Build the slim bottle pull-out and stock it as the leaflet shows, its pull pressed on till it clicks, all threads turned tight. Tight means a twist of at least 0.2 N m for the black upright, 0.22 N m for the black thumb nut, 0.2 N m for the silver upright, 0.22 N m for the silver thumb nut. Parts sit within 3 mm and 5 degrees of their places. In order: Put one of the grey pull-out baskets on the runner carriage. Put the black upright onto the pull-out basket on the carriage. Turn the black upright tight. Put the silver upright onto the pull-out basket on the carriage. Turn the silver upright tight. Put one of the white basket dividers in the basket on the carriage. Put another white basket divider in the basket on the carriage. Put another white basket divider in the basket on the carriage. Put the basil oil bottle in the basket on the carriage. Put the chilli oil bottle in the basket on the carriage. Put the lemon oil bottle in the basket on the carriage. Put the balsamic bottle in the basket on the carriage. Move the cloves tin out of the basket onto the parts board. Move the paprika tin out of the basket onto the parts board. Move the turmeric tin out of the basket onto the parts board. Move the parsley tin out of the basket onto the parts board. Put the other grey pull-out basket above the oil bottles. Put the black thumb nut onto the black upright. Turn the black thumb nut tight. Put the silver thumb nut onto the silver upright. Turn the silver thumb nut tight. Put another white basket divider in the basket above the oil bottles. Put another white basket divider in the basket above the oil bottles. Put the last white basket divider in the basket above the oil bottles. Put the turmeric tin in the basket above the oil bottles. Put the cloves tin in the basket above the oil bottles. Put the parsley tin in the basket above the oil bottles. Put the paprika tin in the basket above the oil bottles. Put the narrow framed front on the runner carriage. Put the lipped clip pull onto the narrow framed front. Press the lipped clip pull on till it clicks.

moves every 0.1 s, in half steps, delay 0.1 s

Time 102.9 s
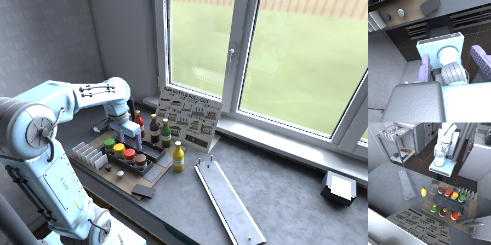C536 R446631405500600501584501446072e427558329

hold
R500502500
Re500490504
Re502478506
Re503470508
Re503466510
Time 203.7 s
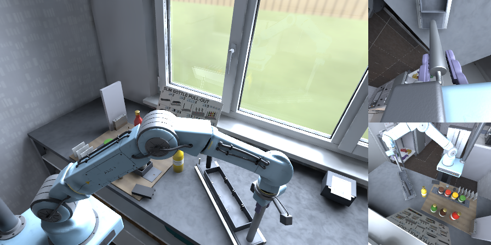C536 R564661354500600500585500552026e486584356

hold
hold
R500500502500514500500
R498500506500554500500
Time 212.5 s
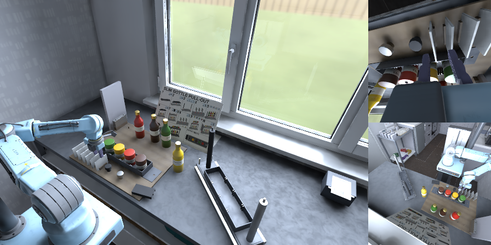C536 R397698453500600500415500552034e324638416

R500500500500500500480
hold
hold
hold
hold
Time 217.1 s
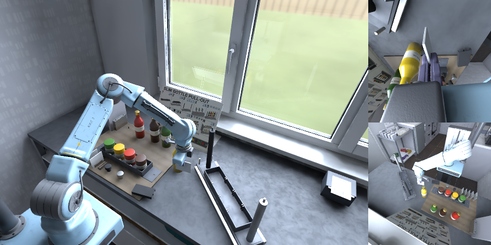C536 R505687429500600501470501405003e431597440

R622506474500442498500e612518457
R616508475500444500500e604524454
R608508477500448500500e594528453
R588508481500458498500
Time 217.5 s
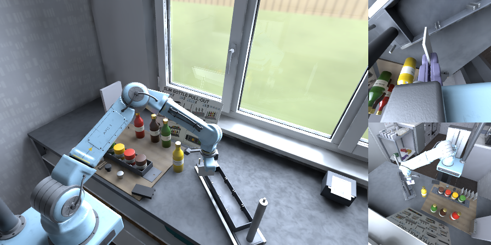C536 R532688423500600501512501401003e456601430

R563508489500470498500
R537506495500482500500
hold
hold
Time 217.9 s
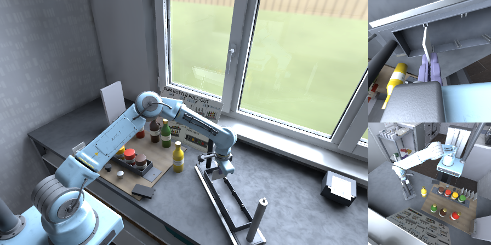C536 R544690421500600501532501405003e469605423

R498500502
hold
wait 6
R500500502
hold
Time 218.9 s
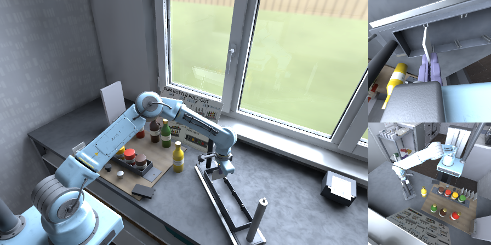C536 R544690421501600501532500405003e469606423

hold
hold
R500506500500498500500
R500512500
R500514500
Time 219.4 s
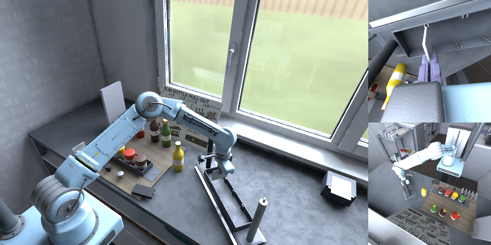C536 R544691421501600501533500405003e469606423

R500512502
R500512502
R500512500
R500510500
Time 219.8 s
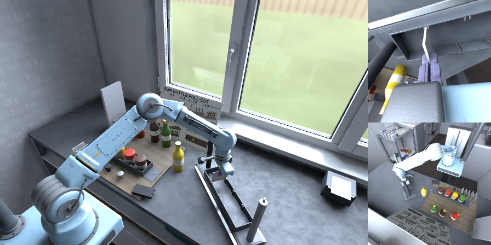C536 R544693421501600500532500405003e470607423

hold
hold
hold
R500514500
R500530500
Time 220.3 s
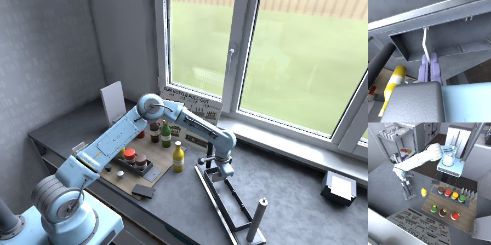C536 R544694421500600501532500405003e470608423

R500534500
R500528500
R500514500
R500504500
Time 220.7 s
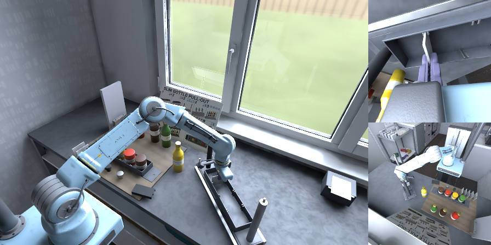C536 R544700421500600501532500405003e471612424

hold
hold
R500502500500500500510
R500502500500500500508
R500500500
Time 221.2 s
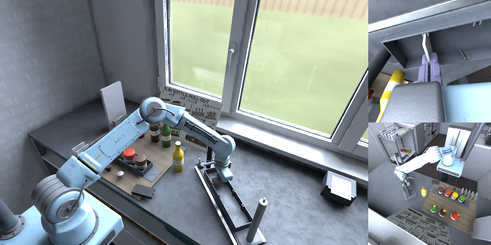C536 R544701421500600501533500405006e471612424

hold
R498490502
R498474504
R492452505500498500500e482472503
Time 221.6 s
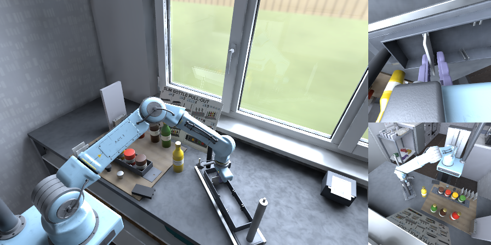C536 R544701421500600501533500405014e471612424

R479430508e468454503
R447432516500494500500e445436510
R408460521500488500500e422434522
R383488529500486500500e410442527
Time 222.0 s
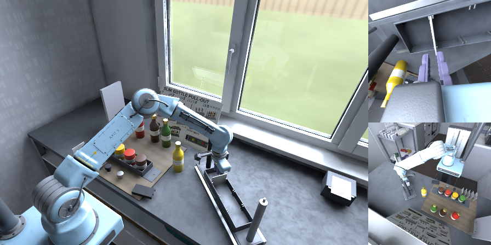C536 R538688423501600501535501406014e464601425

R373500532500484502500e406448525
R371504530500484502500
R375506528498484500500
R375506530498484500500
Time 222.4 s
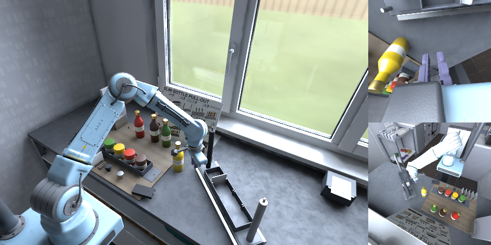C536 R515686429500600501544501410014e443589430

R375506530500484502500e409468507
R377508528500484502500
R377510530500484500500
R377512530500484500500
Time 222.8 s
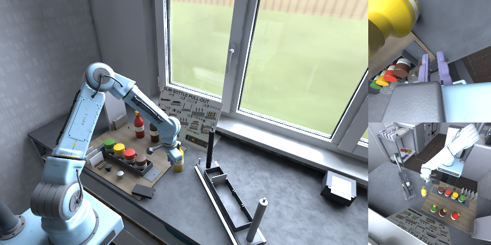C536 R483688436500600501556501417014e423582431

R377514528500486500500e412486497
R375514530500486500500e408492497
R375512530500484502500e410492491
R377512530500484502500
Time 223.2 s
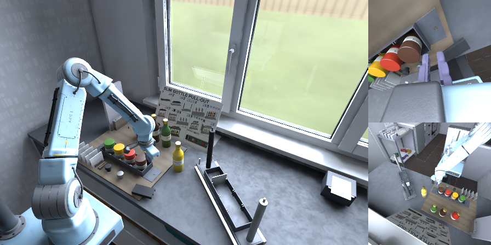C536 R456691443501600501565501424014e404578430

R379514528500484500500
R379514528500484500500
R377514530500484500500e411508483
R377514530500486500500e407514481
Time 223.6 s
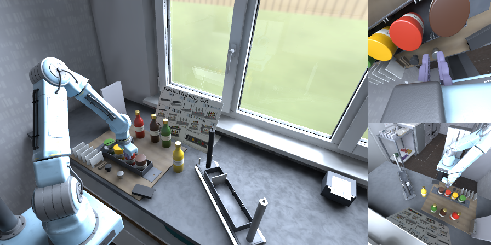C536 R428694449500600501574501432014e385577426

R379514530500486500500e414516477
R383512531500484502500e422516474
R391510527500486502500
R408510523500488500500
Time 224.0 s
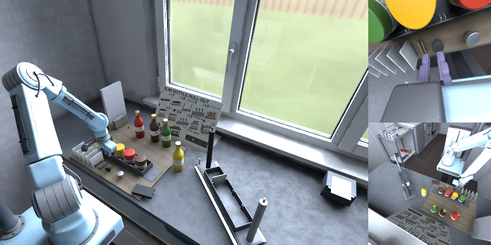C536 R401697456500600501581501441014e365580422

R434508517500492500500
R461504511500496500500
R484502505
hold
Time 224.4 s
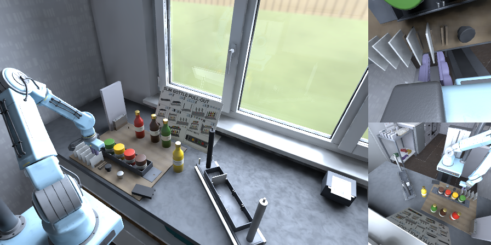C536 R386698460500600501584500447014e356583418

hold
hold
hold
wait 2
R500516502
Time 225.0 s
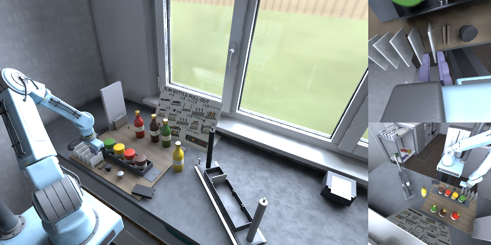C536 R385698460500600501585501447014e356584418

R500532502
R502536500
R504530498
R504522496
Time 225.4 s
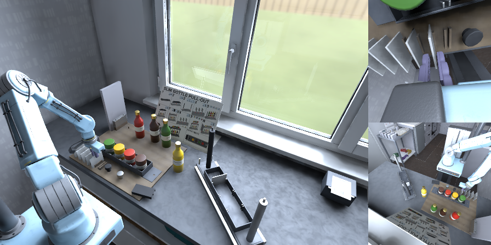C536 R385704460500600500585501447014e356587421

R504514496
hold
hold
R500500500
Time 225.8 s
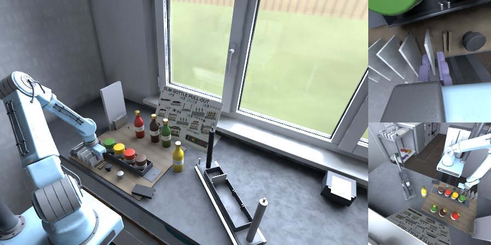C536 R386707459500600501585501447014e357589423

hold
R500500500500500500486
hold
hold
hold
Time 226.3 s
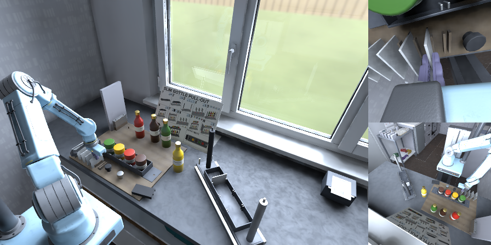C536 R386707459500600501585501447004e357589423

hold
hold
R500498500
R500482500e495490490
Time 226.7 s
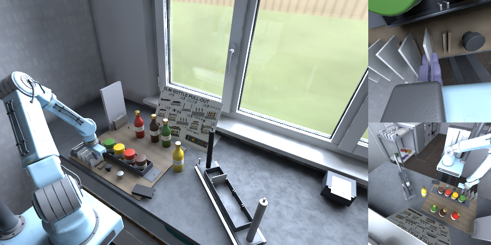C536 R386707459500600500584500446003e357589423

R500462500e496476478
R506436498e503458464
R521418494500502502500e516444455
R556424480500506500500
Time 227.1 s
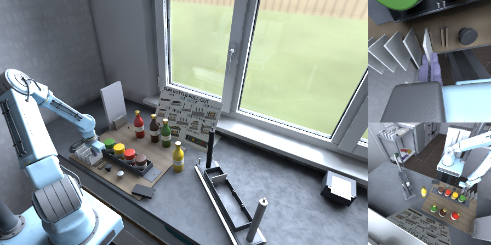C536 R387699459500600501585501447003e356583418

R589438469500510500500
R609460463500514500500
R618476459500516500500e573472512
R620488457498514500500e574484522
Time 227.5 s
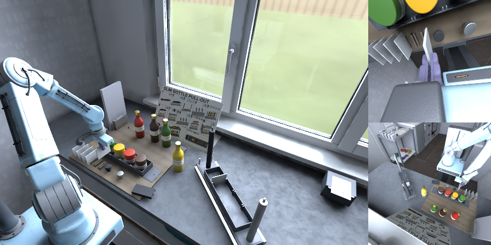C536 R405685453499600501580501441003e368572414

R618496457498514500500e578490524
R620498459500514500500e584496525
R620498459500514500500e584500523
R620498459500516500500e587502521
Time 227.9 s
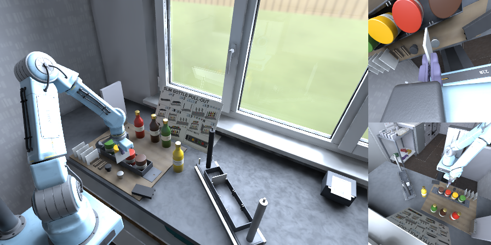C536 R431683444499600501574501432003e386569419

R620498459500516500500e589506519
R622498458500514498500e589510517
R620498459500514498500e589514513
R620498459500514500500e589518511
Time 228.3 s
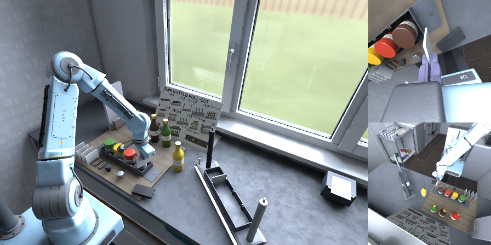C536 R459683435500600501565501424003e406570423

R620498459500514500500e590522507
R622496460500514500500e590526505
R622496460500516500500
R622498460500516498500
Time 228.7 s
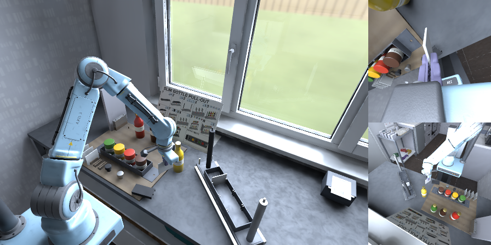C536 R486682426499600501557501418003e426575425

R624498458500514498500
R622498460500514500500e591540489
R620500459500516500500e589546487
R622506458500516498500e592552481
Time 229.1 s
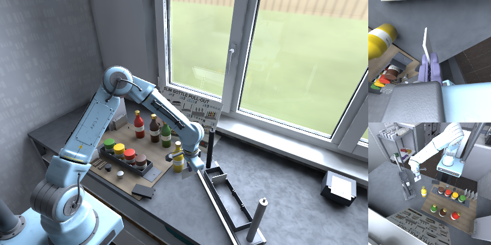C536 R513682416499600501547501412003e447583423

R620514459500514498500e592558477
R611526463500512498500e588564475
R597534468500512500500e578566472
R572528476502510500500e560554477
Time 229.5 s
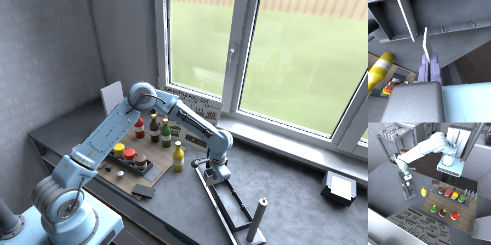C536 R539685407500600500537500407003e467596418

R547520486502506498500e539536483
R523510494
R506504498
hold
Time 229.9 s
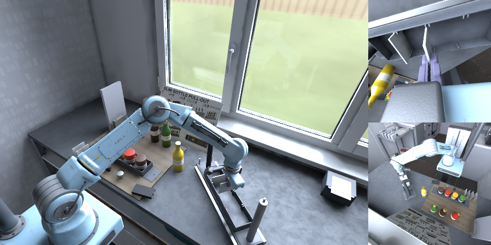C536 R550690403500600501533501406003e477605414

hold
hold
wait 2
R500504498500502500500
R502510498
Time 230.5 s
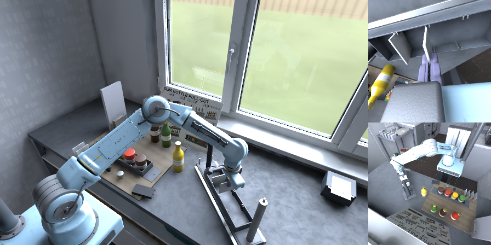C536 R550690403500600501533501406003e477605414

R502512498
R500512500
R498512500
R500512500
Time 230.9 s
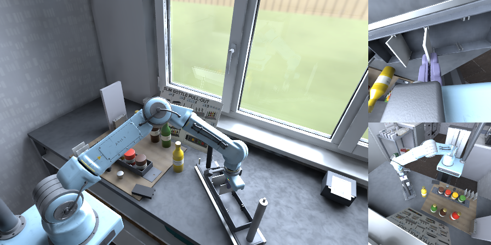C536 R550692403500600501532501405003e478606414

R500508500
R500504500
hold
hold
R500514500
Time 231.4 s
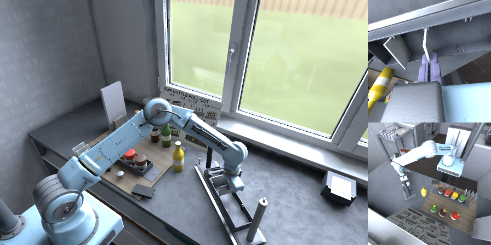C536 R550694403500600501532501405003e478607414

R500530500
R500534500
R500526500
R500514500
